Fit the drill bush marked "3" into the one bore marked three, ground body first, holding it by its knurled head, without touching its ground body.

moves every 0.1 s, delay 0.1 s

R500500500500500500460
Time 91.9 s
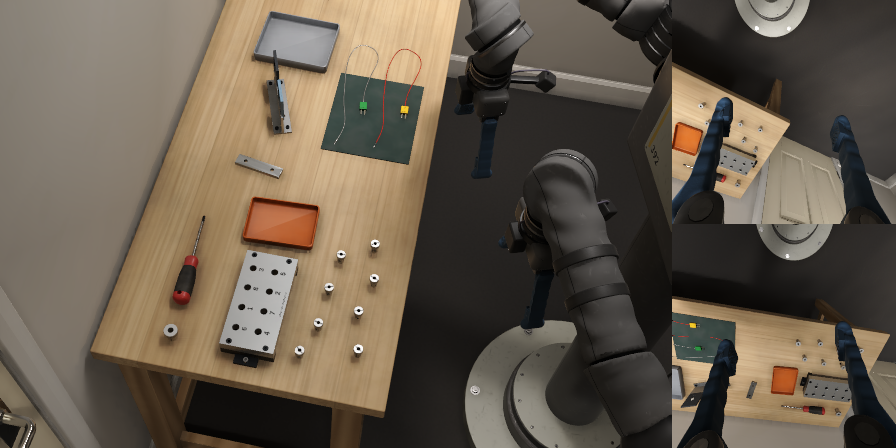C557 R564798485500600500514500401124e574746567 L576790412501600500514500401124e601746335

R494501494500500501460
R485504486499499502460
R472508474499499504460
R460512463499498506460
R452516456499498508460
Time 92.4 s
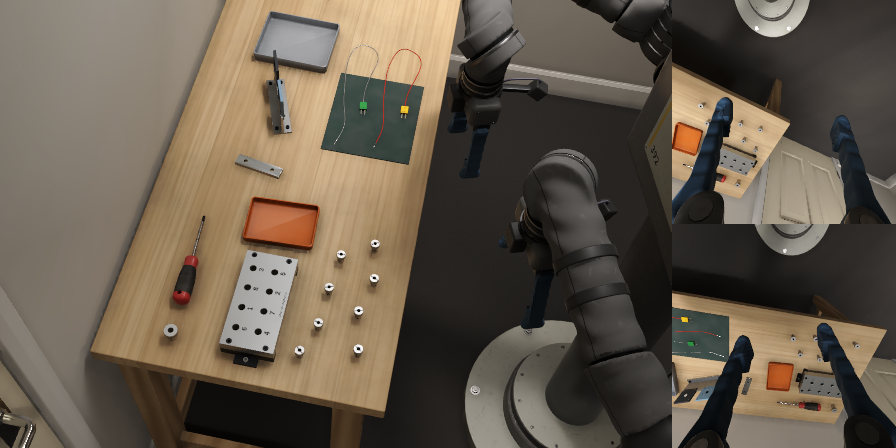C557 R559799480498600499514500401077e572746563 L576790412501600500514500401124e601746335

R449519452498498509467
R448522452498498509500
R448524452497498509500e485516457
R449526452497497509500e486519457
R450529453497497510500e488522457
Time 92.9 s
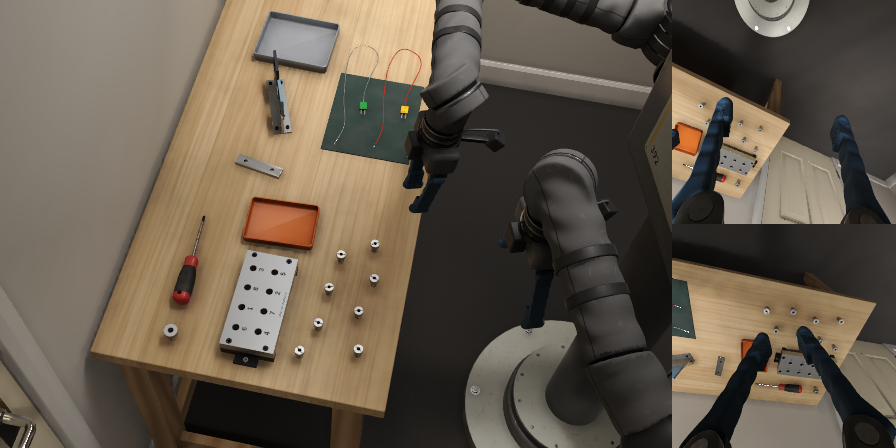C557 R538808460487599497517500401034e565749545 L576790412501600500514500401124e601746335

R451531454498497510500e490523457
R451533455498498510500
R452535455497498510500
R453537456497498510500
R454540457497497510500
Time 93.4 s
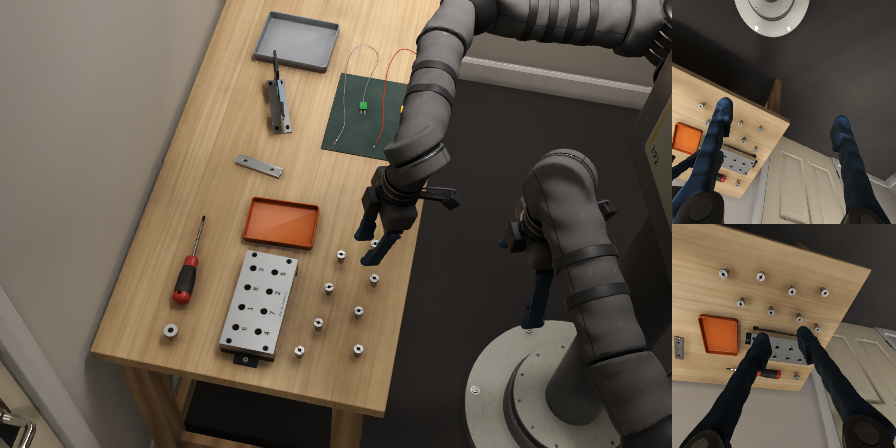C557 R517821442476597494521500402034e561758526 L576790412501600500514500401124e601746335

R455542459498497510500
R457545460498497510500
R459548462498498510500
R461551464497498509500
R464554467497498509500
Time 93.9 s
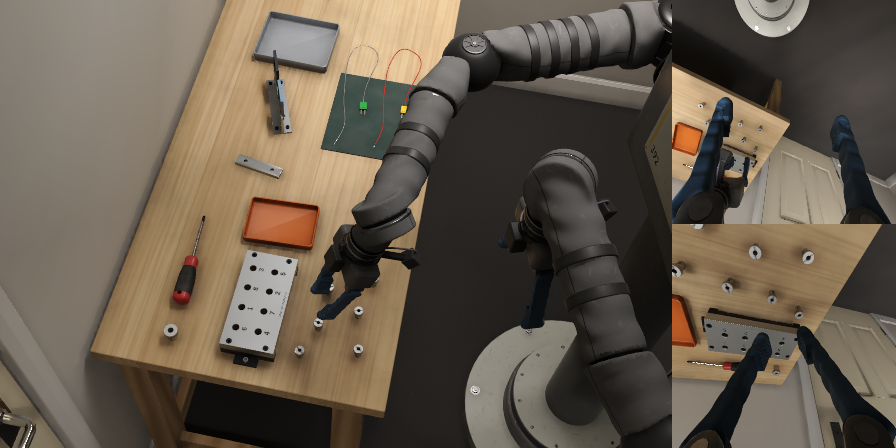C557 R501837427466594492524500403034e562770506 L576790412501600500514500401124e601746335

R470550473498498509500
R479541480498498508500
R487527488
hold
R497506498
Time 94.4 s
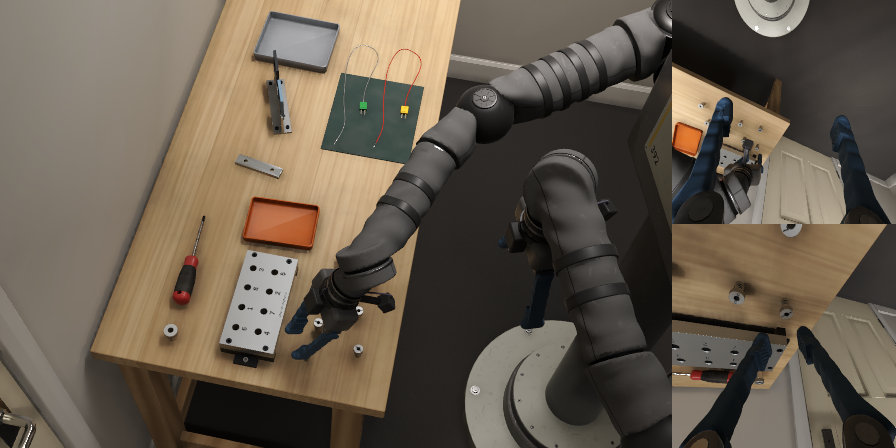C557 R489856416457589488526500404034e568783489 L576790412501600500514500401124e601746335

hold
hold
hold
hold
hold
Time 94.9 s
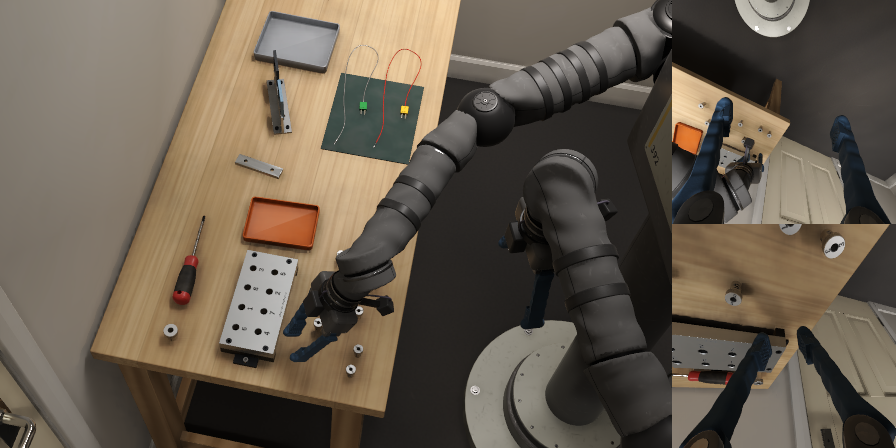C557 R489857416456589488527500404034e568784489 L576790412501600500514500401124e601746335

R508499497500498500500
R518498493500497500500
R530497488500494500500
R539498485500493500500
R545499483500492500500
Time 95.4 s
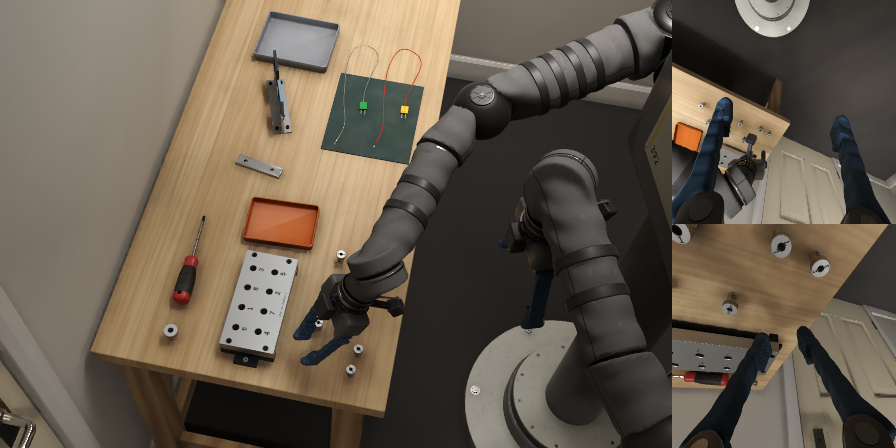C557 R495856413456589486531500405034e567784492 L576790412501600500514500401124e601746335

R546500483500492500500
R538499485500493499500
R528500489500495499500
R516500494500497499500
hold
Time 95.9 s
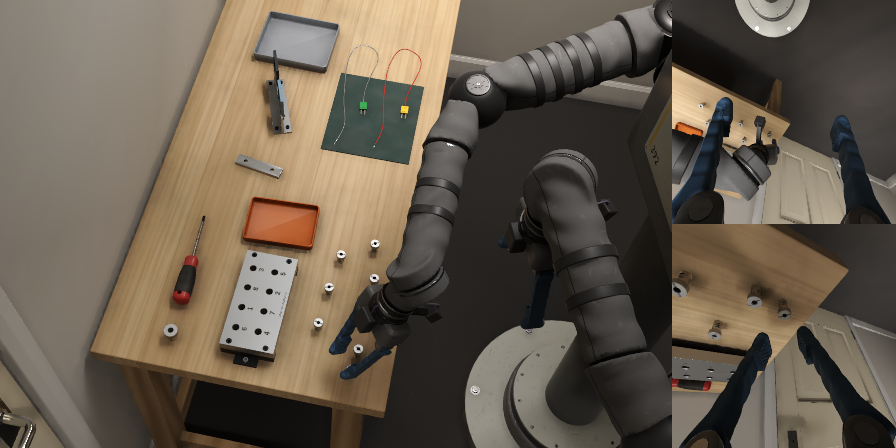C557 R510856407457589482539500408034e565782497 L576790412501600500514500401124e601746335

hold
hold
R500511500
R500521500
R500525500
R500520500
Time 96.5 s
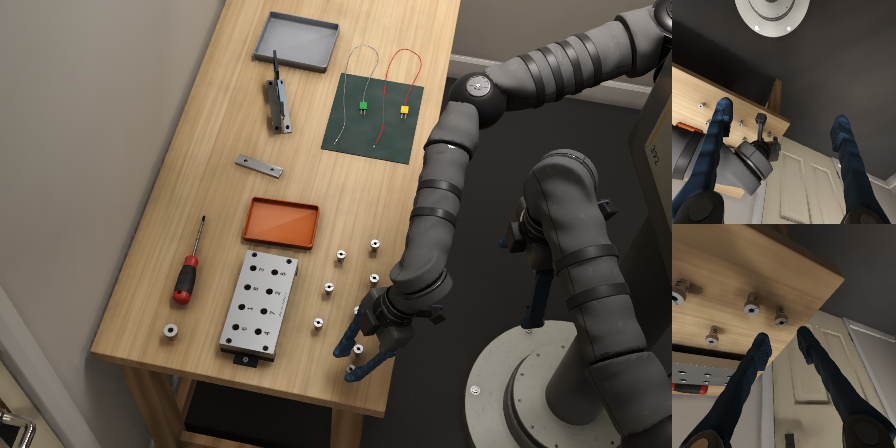C557 R512859407458589481541500409034e566784496 L576790412501600500514500401124e601746335

R500512500
hold
hold
hold
hold
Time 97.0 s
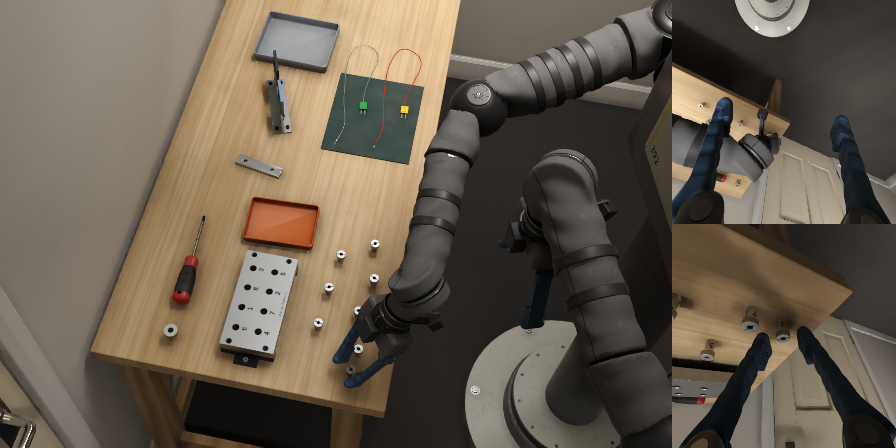C557 R512864407458589481541500409034e567787495 L576790412501600500514500401124e601746335

R500500500500500500478
hold
hold
hold
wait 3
R500500500500500500494
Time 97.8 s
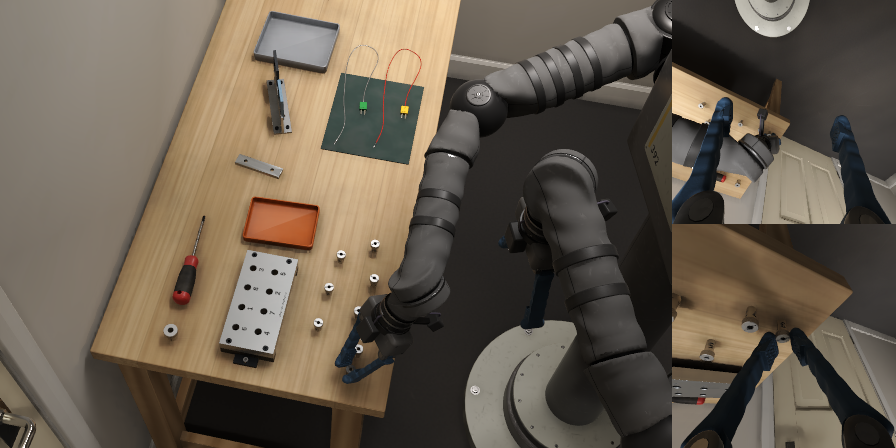C557 R512864407458589481541500409016e567787495 L576790412501600500514500401124e601746335

hold
hold
R500488500500500500490
R499475501500501500500
R496460504500502500500
R490454510500503500500
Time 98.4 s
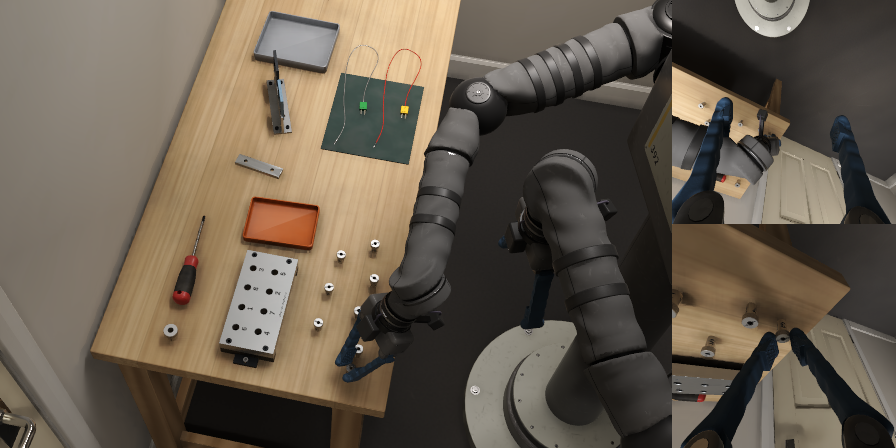C557 R512861407458589481540500409016e566785496 L576790412501600500514500401124e601746335

R480462521500503500500
R470476533500503499500
R462490541500503499500
R458497544500504500500e495502526
R458500544
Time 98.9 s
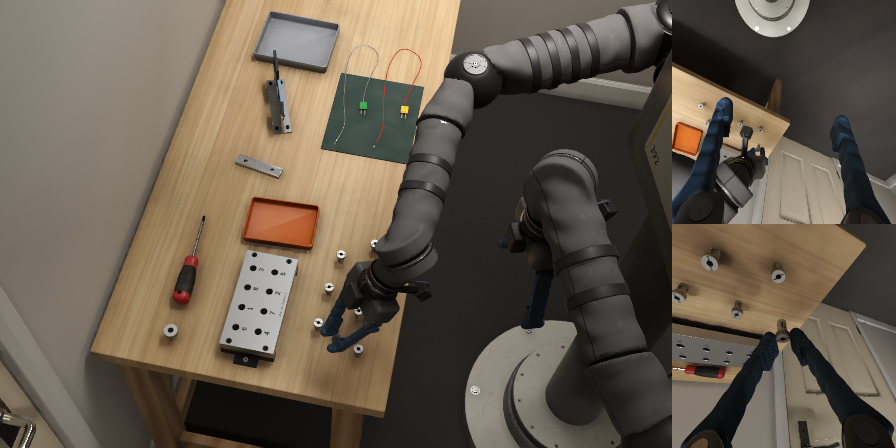C557 R503848416457589483537500407016e563776503 L576790412501600500514500401124e601746335

R458501545500504501500
R458501545
R458502545500504500500
R458503545
R458503545500504500500
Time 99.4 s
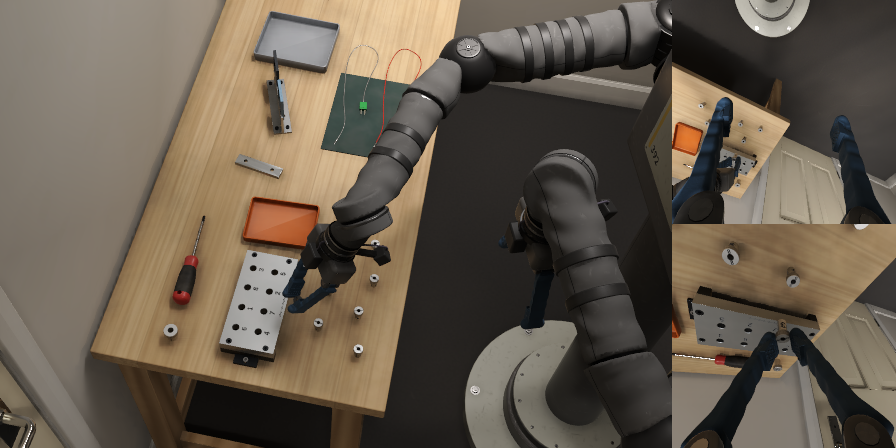C557 R486848435456589485532500405016e561777512 L576790412501600500514500401124e601746335

R458504545
R460505543500503501500
R467506536500503501500
R475505526
R486503515
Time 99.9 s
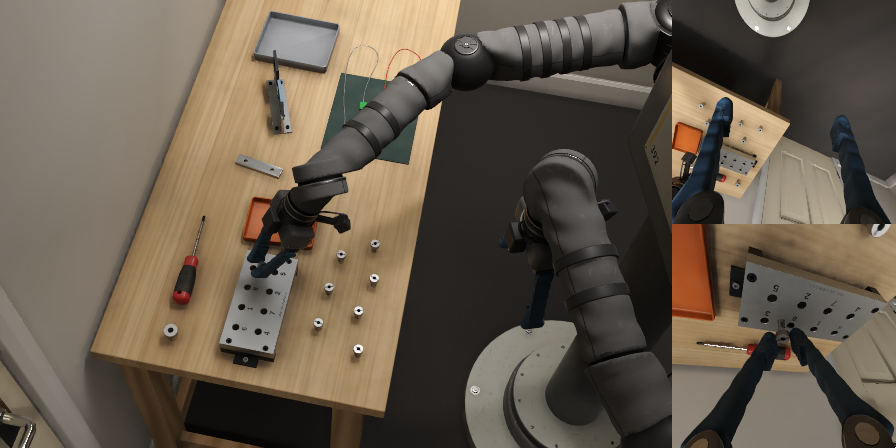C557 R471850451456589487528499404016e561779515 L576790412501600500514500401124e601746335

hold
hold
hold
hold
R500501500
R500503500
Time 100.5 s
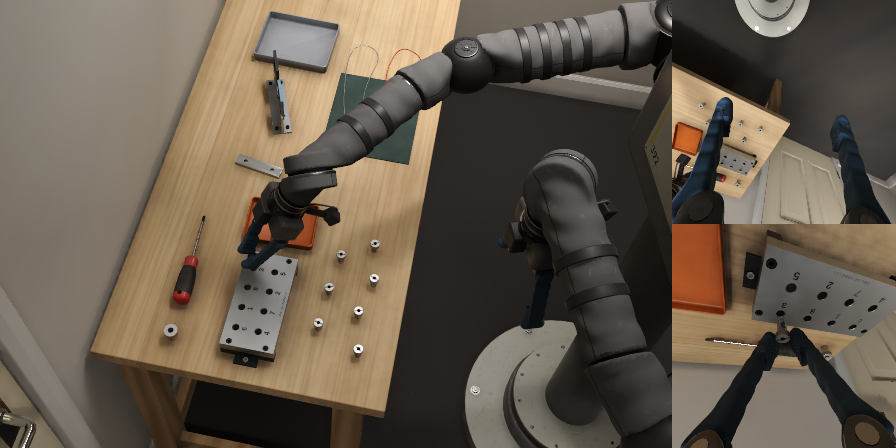C557 R466851457455589487527500404016e562780514 L576790412501600500514500401124e601746335

R500506500
R500507500
R500507500
R500507500
R500507500
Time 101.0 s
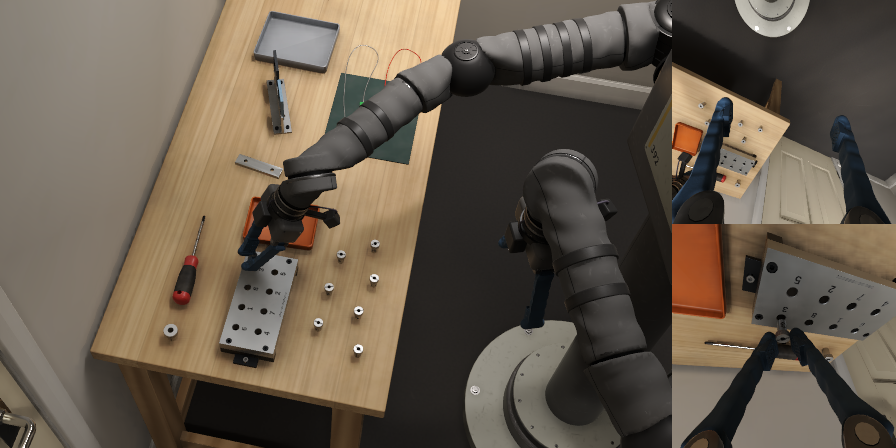C557 R466853457455589487527500404016e562781513 L576790412501600500514500401124e601746335

R500508500
R500508500
R500507500
R501508500
R501507500
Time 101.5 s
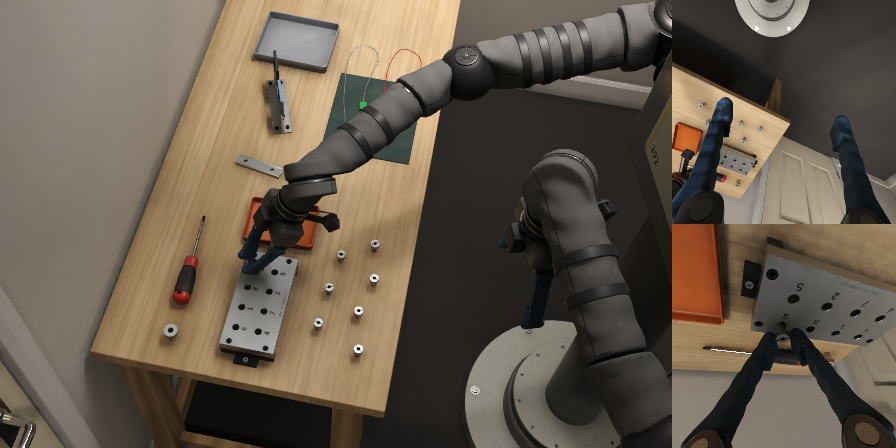C557 R466856457455588487527500404016e562783512 L576790412501600500514500401124e601746335

R501508500
R501508500
R501508500
R501506500
hold
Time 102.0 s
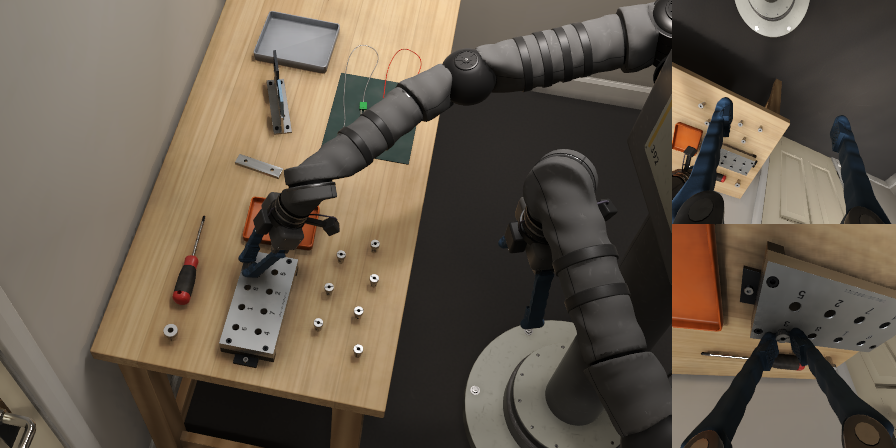C557 R466859457455588487527500404016e563785511 L576790412501600500514500401124e601746335

hold
hold
R501502500
R501500500500500499511
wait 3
R500500501
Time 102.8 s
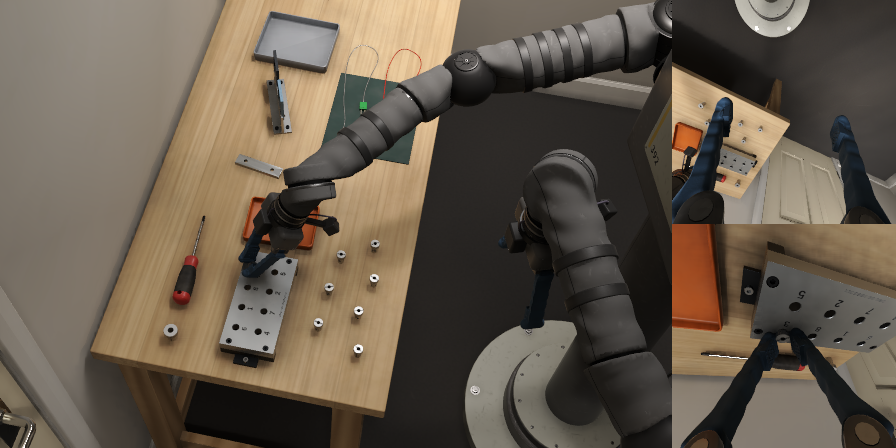C557 R466859456455589487527500404019e563785511 L576790412501600500514500401124e601746335

hold
R499499502
R500489500
R500475500500500500523
R500456499
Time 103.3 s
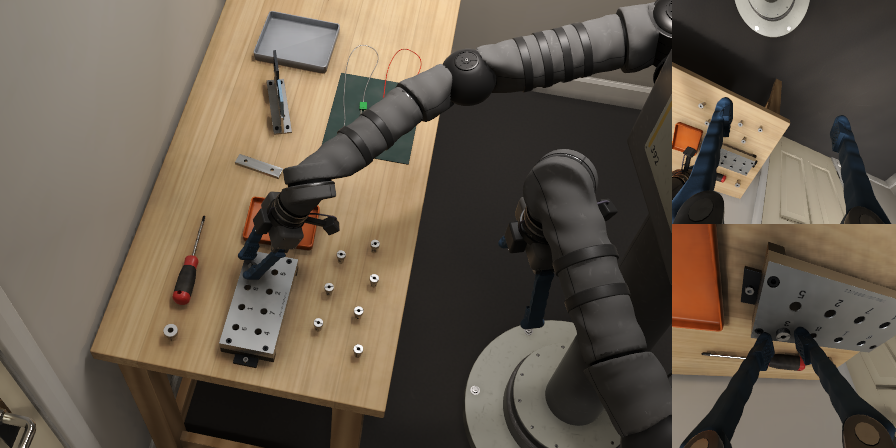C557 R466859457456589488527500404027e563784511 L576790412501600500514500401124e601746335

R500445500e495472513
R500443501
R501450500
R500467501
R500483500
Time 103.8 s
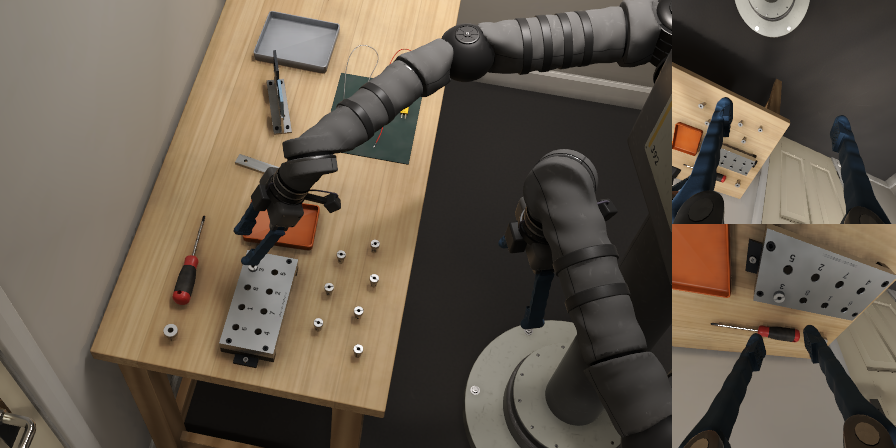C557 R466838457455589487527500404050e561773516 L576790412501600500514500401124e601746335

hold
hold
hold
hold
hold
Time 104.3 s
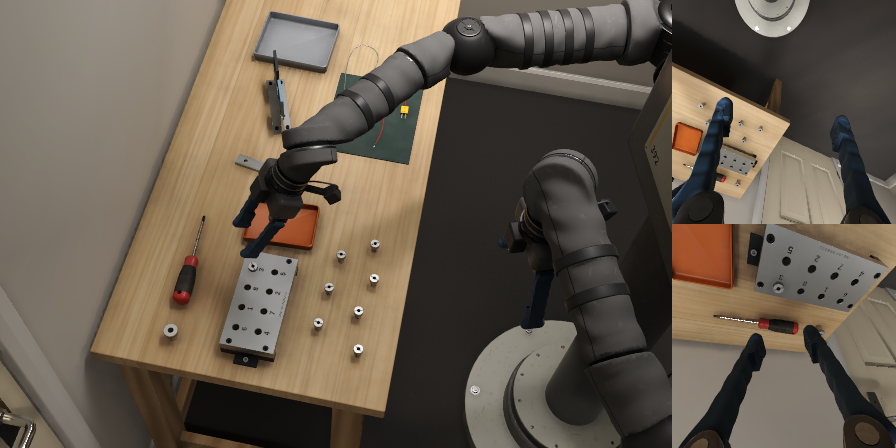C557 R466834457456589487527500404050e560771516 L576790412501600500514500401124e601746335

hold
hold
hold
hold
hold
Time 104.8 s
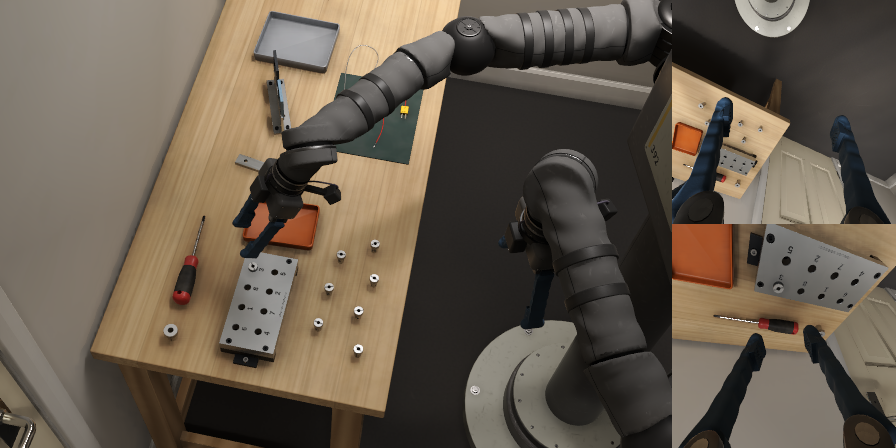C557 R466834457456589487527500404050e560771516 L576790412501600500514500401124e601746335

done
